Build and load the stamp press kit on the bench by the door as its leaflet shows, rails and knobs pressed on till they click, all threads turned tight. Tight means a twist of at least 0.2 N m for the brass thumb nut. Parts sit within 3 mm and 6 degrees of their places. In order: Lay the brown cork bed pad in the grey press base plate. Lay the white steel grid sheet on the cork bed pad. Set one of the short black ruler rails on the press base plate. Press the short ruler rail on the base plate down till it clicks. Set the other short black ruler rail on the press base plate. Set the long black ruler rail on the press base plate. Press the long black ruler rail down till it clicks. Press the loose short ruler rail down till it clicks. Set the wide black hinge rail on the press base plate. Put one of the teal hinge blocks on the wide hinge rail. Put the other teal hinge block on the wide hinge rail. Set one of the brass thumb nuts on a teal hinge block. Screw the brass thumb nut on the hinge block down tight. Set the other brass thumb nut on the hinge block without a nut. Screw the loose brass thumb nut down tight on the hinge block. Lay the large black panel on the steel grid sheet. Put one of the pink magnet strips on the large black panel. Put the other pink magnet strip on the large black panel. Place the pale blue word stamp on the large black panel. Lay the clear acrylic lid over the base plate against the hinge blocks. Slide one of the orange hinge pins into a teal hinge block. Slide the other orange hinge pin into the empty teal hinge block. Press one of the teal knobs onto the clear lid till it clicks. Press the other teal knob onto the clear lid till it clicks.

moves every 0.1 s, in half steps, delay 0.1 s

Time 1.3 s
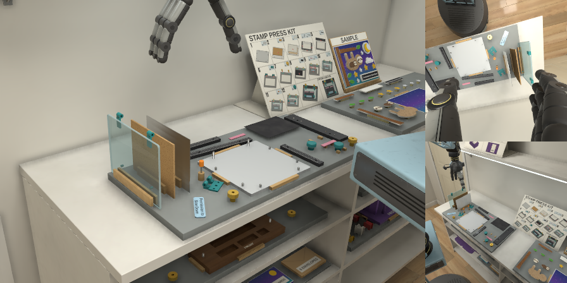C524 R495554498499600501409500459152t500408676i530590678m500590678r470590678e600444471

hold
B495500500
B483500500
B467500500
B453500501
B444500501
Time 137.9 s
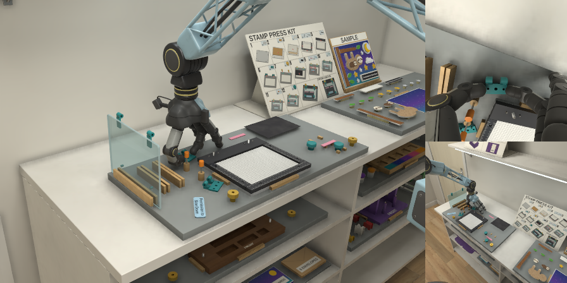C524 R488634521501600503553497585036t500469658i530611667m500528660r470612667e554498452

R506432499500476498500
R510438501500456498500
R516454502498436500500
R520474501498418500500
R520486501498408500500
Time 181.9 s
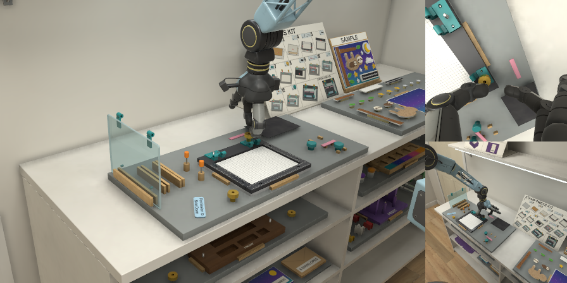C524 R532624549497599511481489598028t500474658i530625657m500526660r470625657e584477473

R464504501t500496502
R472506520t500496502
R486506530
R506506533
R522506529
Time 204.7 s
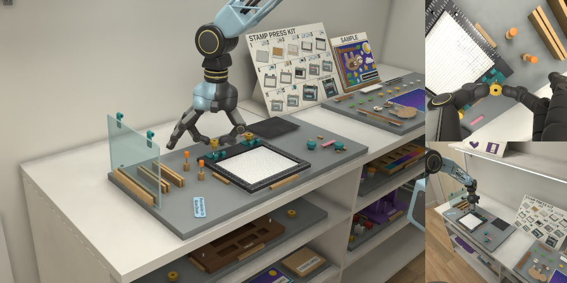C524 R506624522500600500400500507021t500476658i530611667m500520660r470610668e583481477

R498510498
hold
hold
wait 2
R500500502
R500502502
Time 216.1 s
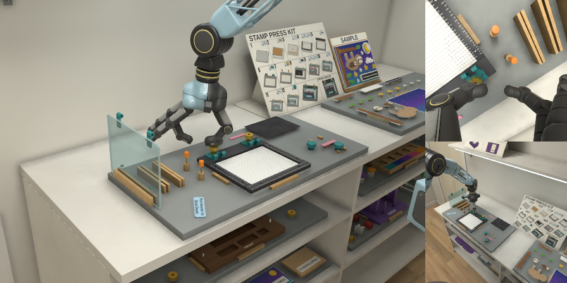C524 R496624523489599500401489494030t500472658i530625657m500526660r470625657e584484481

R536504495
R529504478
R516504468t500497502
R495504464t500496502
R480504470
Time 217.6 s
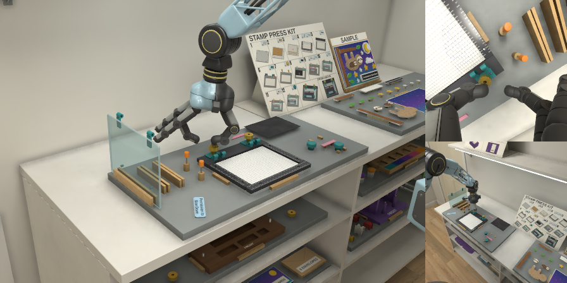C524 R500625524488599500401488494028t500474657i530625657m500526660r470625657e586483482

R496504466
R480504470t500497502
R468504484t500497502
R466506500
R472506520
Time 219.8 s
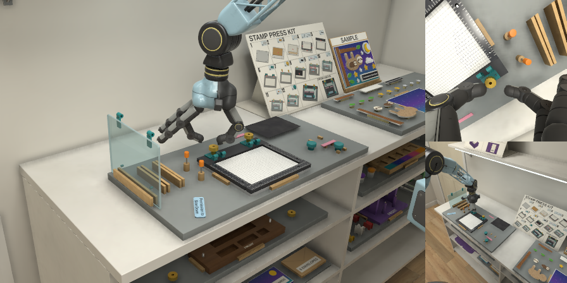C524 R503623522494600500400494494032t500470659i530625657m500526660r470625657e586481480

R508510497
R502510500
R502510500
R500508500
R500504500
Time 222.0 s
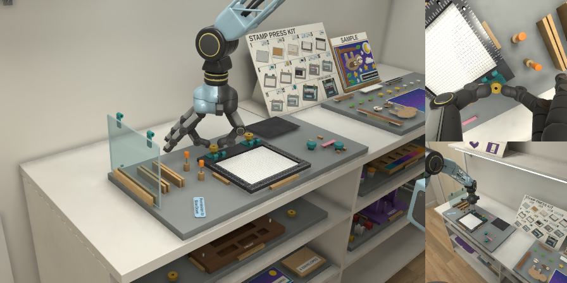C524 R505626521499600500400499494017t500479658i530619662m500519661r470619662e584482479

Ri500492506m500473483r500492506
Ri500492505r500492505
Ri500492505r500492505
R502500500500510500500i500492505r500492505
R502500500500524500500t500516491i500492505r500492505
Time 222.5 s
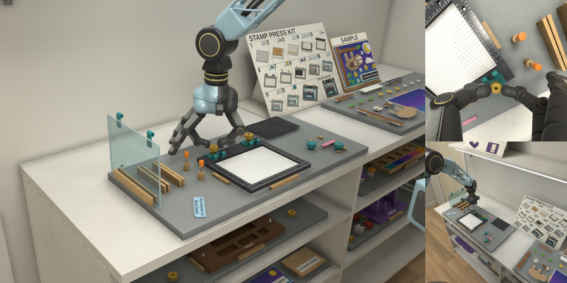C524 R505626521499600500400499493016t500479658i530608670m500519661r470608669e584482479

R502500500500536500500i500492505r500492504
R502500502500542500500
R502500502500542500500
R502500502500542500500i500499500r500496502
R502500500500542500500
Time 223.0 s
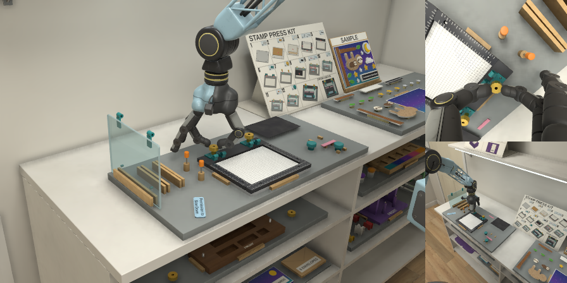C524 R506626521499600500402499521016t500479658i530598675m500519661r470598675e581482476

R502500500500542500500
R502500502500542500500i500499500
R502500502500542500500i500498501
R502500502500544500500
R502500502500542500500
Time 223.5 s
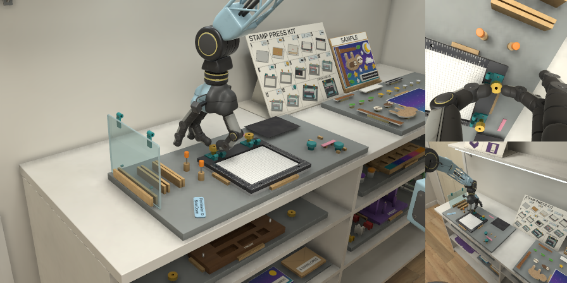C524 R505626521499600500416499554016t500480658i530597676m500519661r470595676e579481472

R502500502502542500500
R504500501502542500500
R504500501500544500500
R504500501500544500500
R504500501500542498500
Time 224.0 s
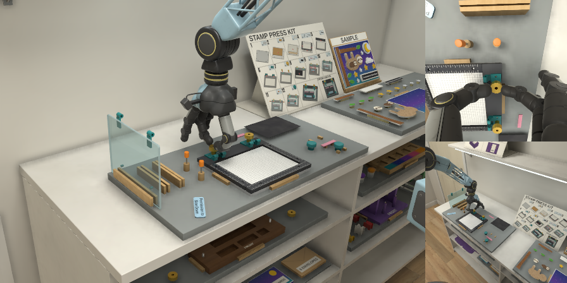C524 R505626521499600500443499582016t500480658i530596676m500519661r470595677e576481468

R504500501500542498500
R504500501500544500500
R504500501500544500500
R504500501500544500500
R504500501500544500500
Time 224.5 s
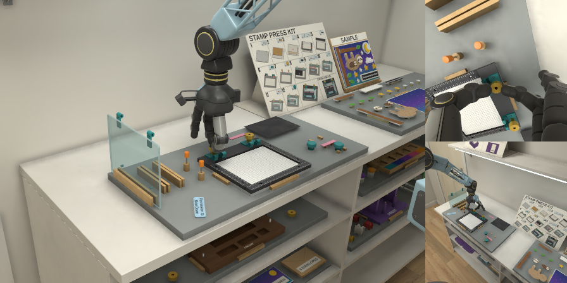C524 R505626521500600500475500597016t500479658i530596676m500519661r470595677e573481464

R504500501502538500500
R502500500502528500500
R502500500500518500500
R500500500500516500500
R500500500500516500500
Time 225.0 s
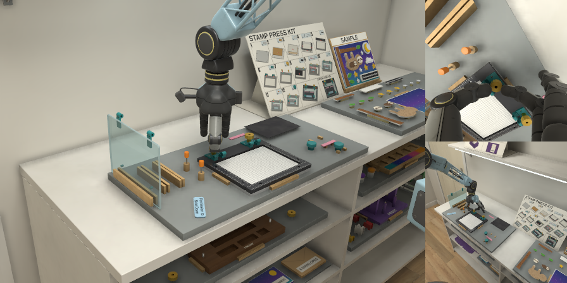C524 R506626522499600500499500600016t500479659i530596676m500519661r470595677e571482461

R500500500500516500500
R500500500500520500500
R502500500500530500500
R502500500500538500500
R500500500500542500500
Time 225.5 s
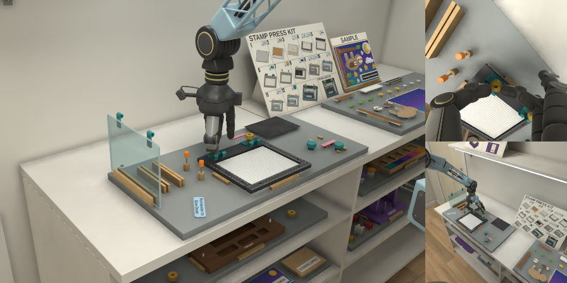C524 R506626522500600500518500598015t500479659i530596676m500518661r470595677e569482460

R500500500502534500500
hold
R500500500500506500500
hold
hold
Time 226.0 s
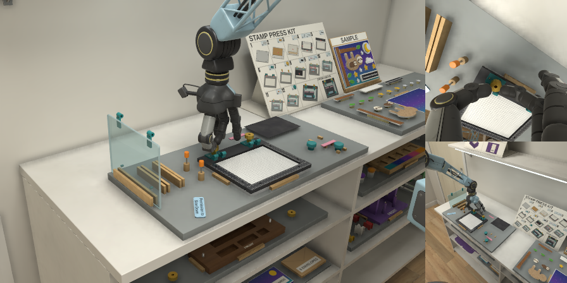C524 R506626522500600500536500593015t500479659i530596676m500518661r470595677e568482457

Rt500512492i500499500m500480488
Rt500504498m500493497
Rt500499500i500501500m500500501
Ri500501500m500501500
Rt500498500
Rm500502500
Rt500497500i500509495m500504500r500510495
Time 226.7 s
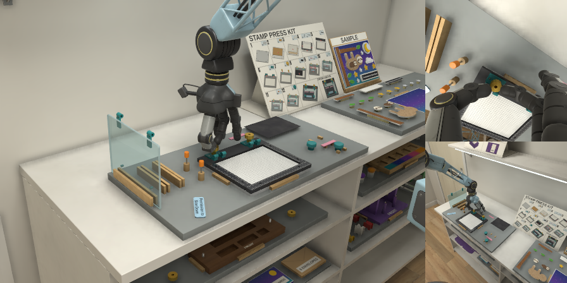C524 R506626522500600500536500593016t500478658i530596676m500518661r470595677e568482457

Rt500496500i500516491m500505500r500517491
Ri500521487m500504499r500521487
Ri500519487r500519487
hold
Ri500508493r500509493
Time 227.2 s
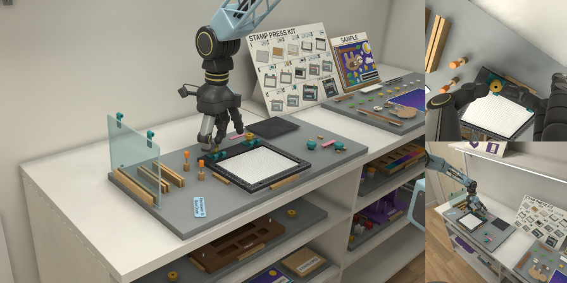C524 R506626522500600500537500593025t500475658i530618663m500523660r470618663e568482457

Rr500505496
Ri500503497
Ri500504496
R502496502t500501499r500501499
R502492502
R504488501i500505496
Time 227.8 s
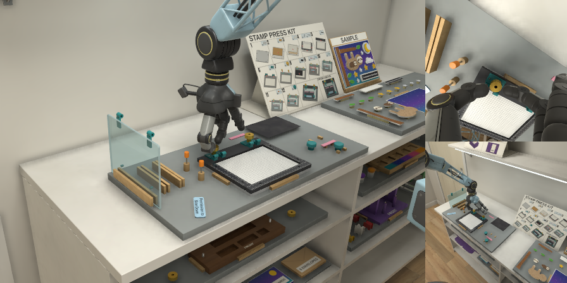C524 R506626522500600500537500593026t500474658i530621660m500523660r470624658e568482457

R502490500500496500500
R500494500500484500500
R498498498500470500500i500501499
R498500500500464500500
R500500500500462500500
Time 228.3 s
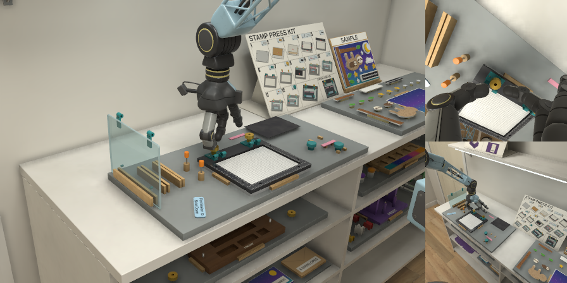C524 R506624522500600500530500595025t500475658i530625656m500523660r470625657e569481458

R500500500500462500500
R500500498500462500500
R500500500500462500500
R500500500500462500500
R500500500498462500500e507500509
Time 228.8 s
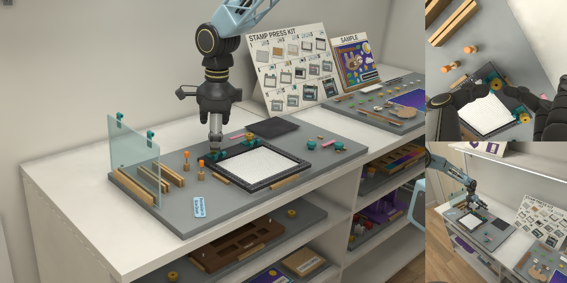C524 R506624522500600501497499600025t500475657i530625657m500523660r470625657e572481461

R500498500498462500500
R500500502500462500500
R500500502500462500500
R500500498500462500500
R500498500500464500500
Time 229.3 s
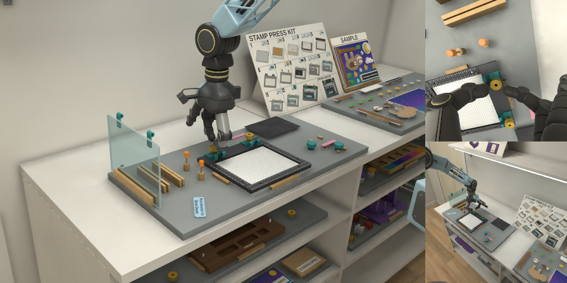C524 R506624522500600500461500592025t500475657i530625657m500523660r470625657e574481464

R502498500500464500500
R502500500500462500500
R500500498500462500500
R500500500500462500500
R500498500500462500500
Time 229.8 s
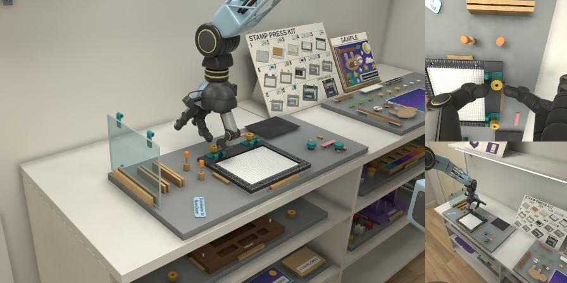C524 R506624522500600501436499577025t500475657i530625657m500523660r470625657e576480468

R500500500500462500500
R500500500500462500500
R500500500500464500500
R500500500498464500500
R500500500498462500500
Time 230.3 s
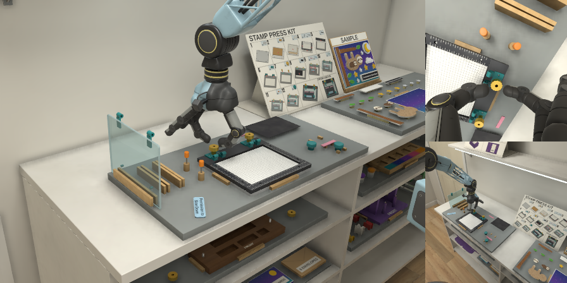C524 R506624522500600501413499548025t500475657i530625657m500523660r470625657e579480471

R500500500500462500500
R502500500500462500500
R500500498500462500500
R500500500500462500500
R500500500500462500500
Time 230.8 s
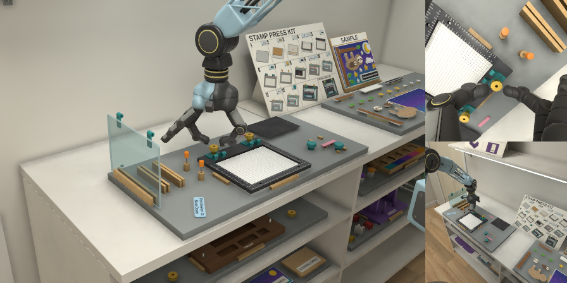C524 R506624521500600501401500517025t500475657i530625657m500523660r470625657e582481475

R502500498500466500500
R502508500500478500500
R500514500
R500512500
hold
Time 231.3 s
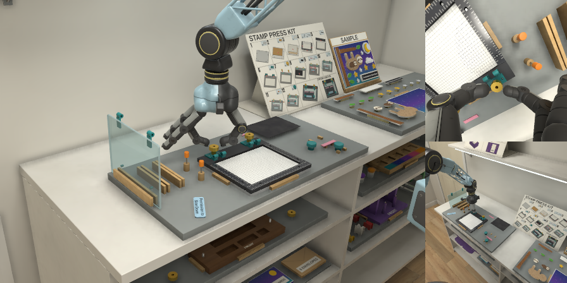C524 R506625522500600501400500494025t500475657i530625657m500523660r470625657e583482478

hold
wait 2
Rt500503500m500497500
Rt500504500m500495500
Rt500504500
Rt500504500m500495500
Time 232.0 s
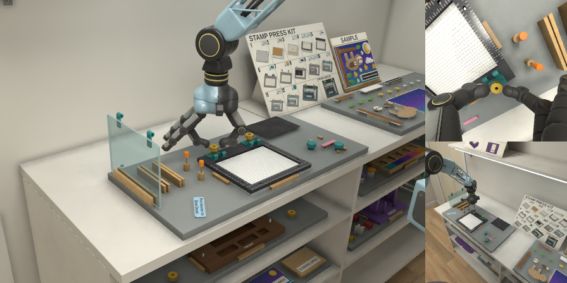C524 R506626521500600501400500494021t500477657i530625657m500521660r470625657e583482478

Rm500500499
Rt500503501m500500499
Rt500503498i500497503m500490495r500497502
Rt500509494i500493506m500480490r500494505
Rt500514491i500493506m500473484r500493506
Ri500492506r500492506
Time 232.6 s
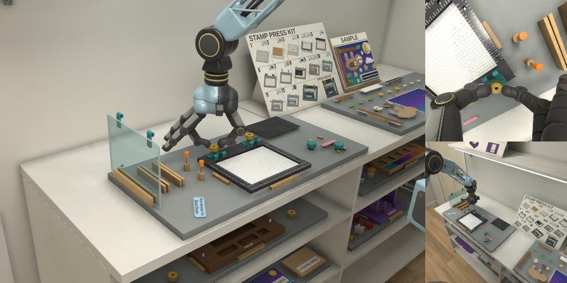C524 R506626521500600501400500494017t500479658i530623659m500520660r470622659e583482478

Rt500516490i500492506m500473484r500492506
Ri500492506r500492506
Ri500492505r500492505
Ri500492505r500492505
Ri500492505r500492505
